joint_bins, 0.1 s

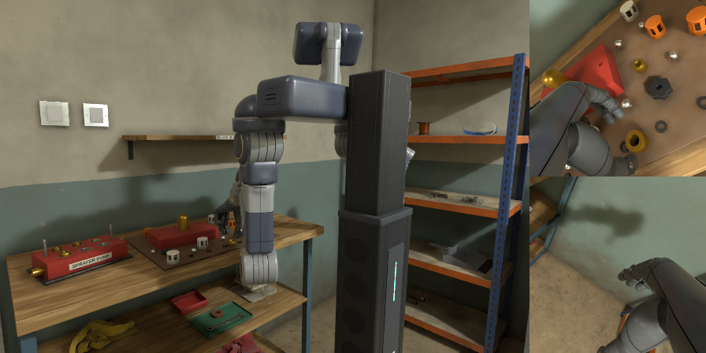R joints 95 50 -17 69 52 -104 -63, 231 -663 113, 0 0 -100, 100 0 0, 96, tips 15 -12 123, 21 106 124, 4 106 125, -13 107 122, -28 104 102. L joints -18 2 -15 124 -20 -93 28, 383 79 58, 1 0 -100, -100 -3 -1, 48, tips 15 -15 125, 23 -78 126, 6 -78 126, -10 -40 66, -21 -39 59. Torso joints 575. Base. Camera -487 698 398, 74 -66 -13, -67 -74 0

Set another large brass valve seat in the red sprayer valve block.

128 128 128 128 128 128 128 255 128 128 128 128 128 128 128 128 128 128 128 128 128 128 128 128 128 128 128 128 128 128 127 128 128 128 128 128 128 128 128 128 128 128 128 128 128 128 128 128 128 128
